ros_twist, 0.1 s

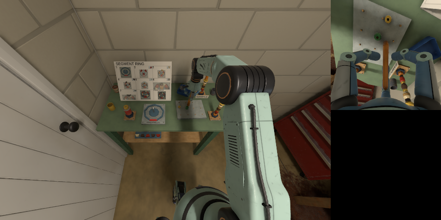R 606 137 117, -1 0 -100, 100 2 -1, 29, tips 0 -22 133, 19 11 133, -19 11 133. Base. Camera 43 223 713, 57 10 -82, 18 -98 0

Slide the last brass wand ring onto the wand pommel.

twist: {linear: {x: -0.004, y: -0.001, z: -0.038}, angular: {x: 0.00, y: 0.00, z: 0.00}}
gripper: {position: 0.029}
thumb: {thumb_x: 0.000, thumb_y: 0.000, thumb_z: 0.000}
index: {index_x: 0.000, index_y: 0.000, index_z: 0.000}
middle: {middle_x: 0.000, middle_y: 0.000, middle_z: 0.000}
cmd_vel: {linear: {x: 0.000, y: 0.000}, angular: {z: 0.00}}
